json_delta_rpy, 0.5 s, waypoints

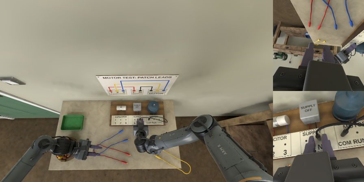R 344 -26 891, 71 1 -71, 1 -100 -1, 20. L 158 223 989, -15 -69 -71, 98 -21 0, 26. Base. Head 0 69. Camera 216 0 1806, 36 0 -93, 0 -100 0

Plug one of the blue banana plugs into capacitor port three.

{"right": {"position": {"x": -38.1, "y": -8.9, "z": 38.7}, "rotation": {"roll": 4.2, "pitch": 5.5, "yaw": -4.1}, "grip": 0.28}, "left": {"position": {"x": 0.2, "y": -0.2, "z": 0.0}}, "base": {"forward": -0.1, "left": 0.2, "turn_left": 0.0}, "head": {"pan": 0.1, "tilt": 0.0}}
